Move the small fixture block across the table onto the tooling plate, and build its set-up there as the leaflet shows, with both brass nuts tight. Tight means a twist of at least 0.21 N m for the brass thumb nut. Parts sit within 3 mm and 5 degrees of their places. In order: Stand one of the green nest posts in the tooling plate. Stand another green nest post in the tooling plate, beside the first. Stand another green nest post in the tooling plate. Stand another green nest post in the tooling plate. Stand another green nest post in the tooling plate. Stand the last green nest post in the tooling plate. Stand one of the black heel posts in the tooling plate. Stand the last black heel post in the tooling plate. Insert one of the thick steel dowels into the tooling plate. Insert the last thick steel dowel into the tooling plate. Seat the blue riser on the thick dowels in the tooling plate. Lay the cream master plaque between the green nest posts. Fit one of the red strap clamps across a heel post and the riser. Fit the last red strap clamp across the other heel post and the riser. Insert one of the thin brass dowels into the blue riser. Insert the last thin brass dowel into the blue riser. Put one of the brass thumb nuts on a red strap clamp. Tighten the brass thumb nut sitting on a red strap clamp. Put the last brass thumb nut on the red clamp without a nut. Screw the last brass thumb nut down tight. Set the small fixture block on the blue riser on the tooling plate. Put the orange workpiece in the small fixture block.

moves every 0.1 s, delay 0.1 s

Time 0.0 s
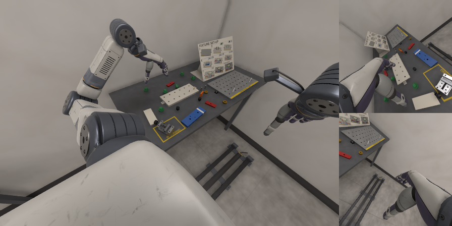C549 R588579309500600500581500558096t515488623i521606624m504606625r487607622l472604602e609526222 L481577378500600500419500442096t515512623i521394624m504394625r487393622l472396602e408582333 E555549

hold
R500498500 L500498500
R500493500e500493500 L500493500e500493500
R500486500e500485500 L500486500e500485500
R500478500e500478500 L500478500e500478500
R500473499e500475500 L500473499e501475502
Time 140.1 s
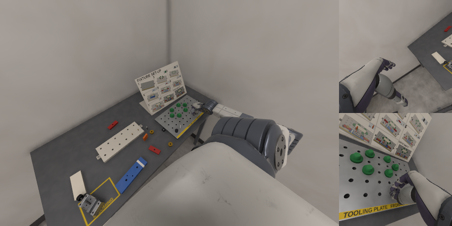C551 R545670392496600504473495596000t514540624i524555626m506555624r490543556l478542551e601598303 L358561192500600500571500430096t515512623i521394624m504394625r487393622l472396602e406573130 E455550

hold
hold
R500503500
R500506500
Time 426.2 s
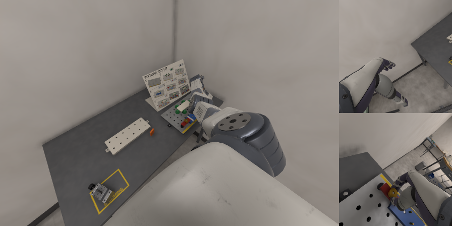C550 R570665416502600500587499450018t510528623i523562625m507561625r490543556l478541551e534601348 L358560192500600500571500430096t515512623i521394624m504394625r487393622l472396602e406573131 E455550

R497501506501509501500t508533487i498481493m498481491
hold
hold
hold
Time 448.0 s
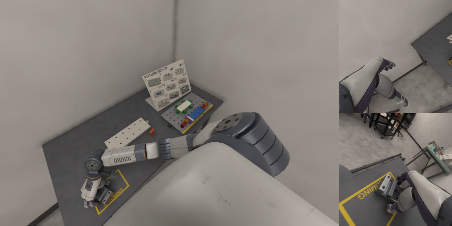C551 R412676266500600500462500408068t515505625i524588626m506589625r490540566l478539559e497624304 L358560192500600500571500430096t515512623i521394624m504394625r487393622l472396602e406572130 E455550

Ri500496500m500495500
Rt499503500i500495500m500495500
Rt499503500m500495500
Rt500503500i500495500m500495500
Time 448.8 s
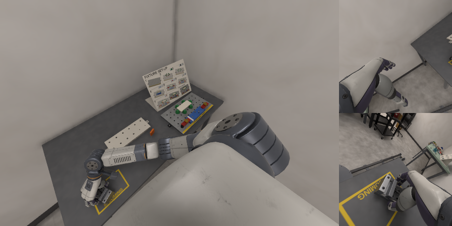C551 R412676266500600500462500408051t515513625i524578626m506579626r490540566l478539559e498624304 L358560192500600500571500430096t515512623i521394624m504394625r487393622l472396602e406572130 E455550

Rt500506499i499495499m500496499
Rt501519497i499487499m500489498r500500497l501500498
Rt503532492i498482497m499483496
Rt503535490i498481496m499483495r500500497l501501497
Rt503536489i498480496m499482495r500500497
R500501501500500500500t503536489r500500497l500500498
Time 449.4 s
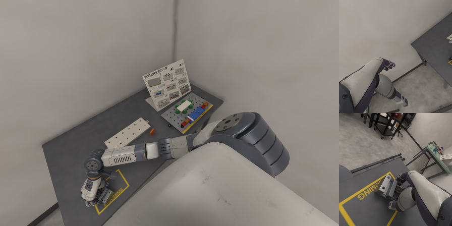C551 R412676266500600500462500407046t515516624i523577625m506577625r490540564l479540557e498624304 L358560192500600500571500430096t515512623i521394624m504394625r487393622l472396602e406572130 E455550

Rr500500497l500500498
Rr500500497l500500498
hold
Rr500501497l500501498
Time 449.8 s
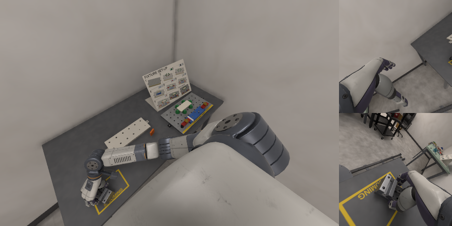C551 R412676266500600500462500407046t515517624i523577625m506578625r490540560l479540554e498624304 L358560192500600500571500430096t515512623i521394624m504394625r487393622l472396602e406572130 E455550

hold
hold
R500495500r499501498l500501498
R499488500
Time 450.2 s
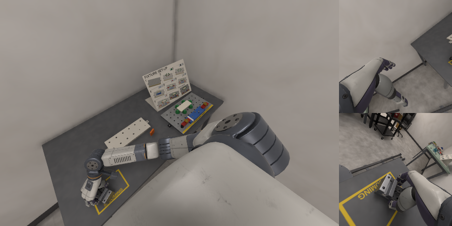C551 R412676266500600500462500407046t515517624i523577625m506578625r490541557l478541552e498624304 L358560192500600500571500430096t515512623i521394624m504394625r487393622l472396602e406572130 E455550

R499476500
R500468502500501500500r500502499
R509464513500505500500
R518467526500509500500
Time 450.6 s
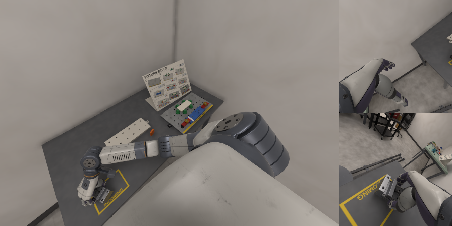C551 R413668267500600500461500408046t515517624i523577626m506578625r490543556l478542551e498624306 L358560192500600500571500430096t515512623i521394624m504394625r487393622l472396602e406572130 E455550

R528477539500514500500
R533488546500516500500
R536494549500518500500
R535494549500517500500
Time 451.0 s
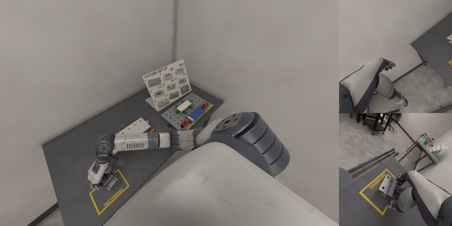C551 R423660282500600501445500417046t515517624i523577626m506578625r490543555l478542551e510625315 L358560192500600500571500430096t515512623i521394624m504394625r487393622l472396602e406572130 E455550

R535494548500517499500
R535495549500517499500
R535495549500518500500
R535495549500518500500
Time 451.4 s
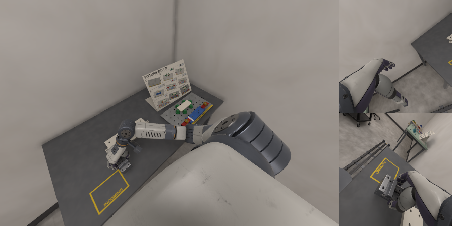C551 R437658301500600501427500432046t515517624i523577626m506578625r490543555l478542551e530624322 L358560192500600500571500430096t515512623i521394624m504394625r487393622l472396602e406573130 E455550

R536495548500518500500e546491507
R537495547500517499500e545490505
R539495546500518499500
R539495545500518500500
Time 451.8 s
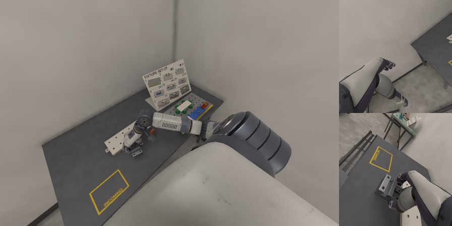C551 R451656320500600500412500452046t515517624i523577626m506578625r490543555l478542551e548621325 L358560192500600500571500430096t515512623i521394624m504394625r487393622l472396602e406572130 E455550

R540496544501518500500
R542496543501518500500
R543496542500518499500
R544496540500518499500
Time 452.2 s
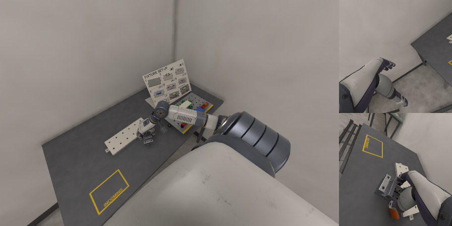C551 R466655337500600501403500475046t515517624i523577626m506578625r490543555l478542551e566614326 L358560192500600500571500430096t515512623i521394624m504394625r487393622l472396602e406572130 E455550

R545497540500518500500e539477494
R546497539501518500500
R547498537500518500500
R548497536501518499500
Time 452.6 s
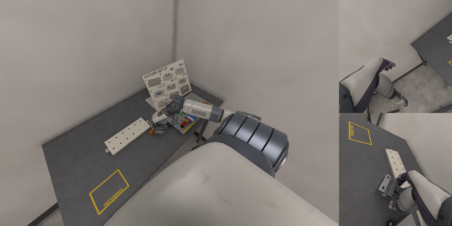C551 R484654353500600501400500499046t515517624i523577626m506578625r490543555l478542551e582605324 L358560192500600500571500430096t515512623i521394624m504394625r487393622l472396602e406572130 E455550

R549498534500517499500e529478487
R550498534501518499500
R551499533500518500500
R551499532500518500500
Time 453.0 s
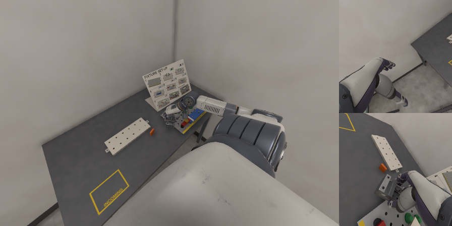C551 R503654366501600501403500523046t515517624i523577626m506578625r490543555l478542551e593596320 L358560192500600500571500430096t515512623i521394624m504394625r487393622l472396602e406573130 E455550

R552499531500517500500
R552499531501518499500
R551499530501517499500
R551498531500518499500
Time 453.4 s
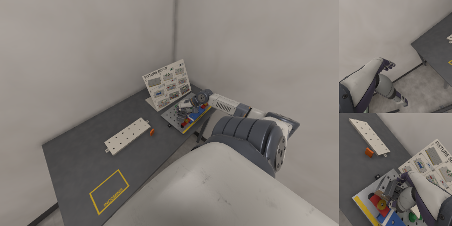C551 R523654379500600501411500545046t515517624i523577626m506577625r490543555l478542551e600593312 L358560192500600500571500430096t515512623i521394624m504394625r487393622l472396602e406573130 E455550

R552499531500518499500t502535489
R551500530500517499500
R545506526500515500500
R537513522501513500500
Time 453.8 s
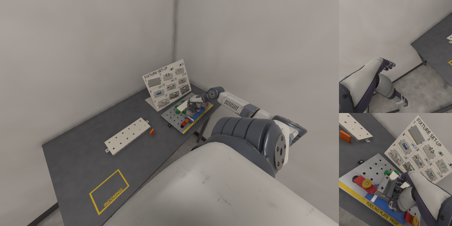C551 R543654391501600500424501565046t514516624i523577626m506577625r490543555l478542551e602593307 L358560192500600500571500430096t515512623i521394624m504394625r487393622l472396602e406573130 E455550

R522518514501508500500
R509519505
R501512500
R499504499500500499500
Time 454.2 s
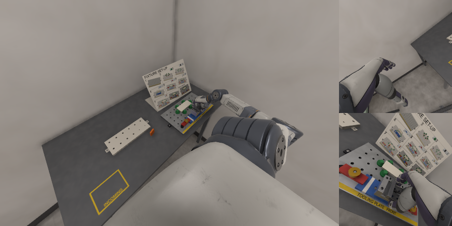C551 R551660396501600501430500572046t513516624i523577626m506577625r490543555l478542551e601596306 L358560192500600500571500430096t515512623i521394624m504394625r487393622l472396602e406573130 E455550

hold
hold
hold
hold
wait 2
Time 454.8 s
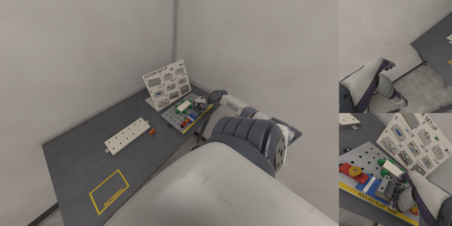C551 R551662396502600501430501572046t513516624i523577626m506577625r490543555l478542551e601596307 L358560192500600500571500430096t515512623i521394624m504394625r487393622l472396602e406572130 E455550

hold
R499498499
hold
hold
Rt504536490
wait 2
R500499500499500501500
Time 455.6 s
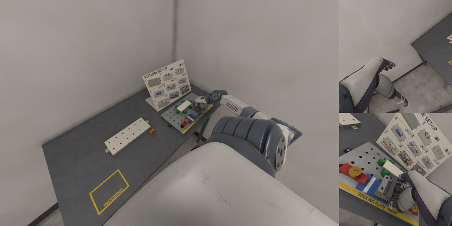C551 R551662396502600501430501572046t514516624i523577626m506577625r490543555l478542551e601596307 L358560192500600500571500430096t515512623i521394624m504394625r487393622l472396602e406573130 E455550

R500499500499500502500
R500500501499500503500
R500500500499501503500
R500500500498501502500
